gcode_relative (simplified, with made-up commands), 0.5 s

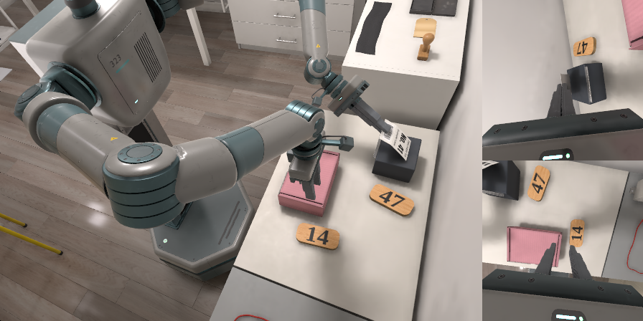R 635 -86 171, 9 0 -100, -1 -100 0, 35. L 767 174 151, 85 -29 -44, -45 1 -89, 0. Base. Camera 754 -502 930, -36 47 -81, 90 39 -17

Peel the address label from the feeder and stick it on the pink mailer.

T1 G91 G1 X-0.2 Y0.2 Z-0.4
T2 G91 G1 X-71.9 Y-53.5 Z8.1 A0.0 B-0.3 C1.0 S0.0
